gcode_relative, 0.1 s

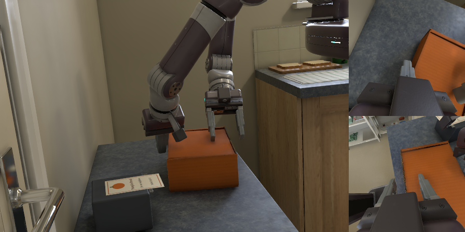R 417 23 95, 9 70 -71, 99 -10 3, 62. L 585 -1 75, 9 -54 -84, -99 -16 0, 0. Base. Camera 620 1054 398, -7 -97 -23, -99 9 -9

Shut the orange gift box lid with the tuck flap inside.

T1 G91 G1 X0.2 Y-0.1 Z5.9 A0.0 B0.0 C0.0 S61.8
T2 G91 G1 X3.0 Y1.7 Z7.7
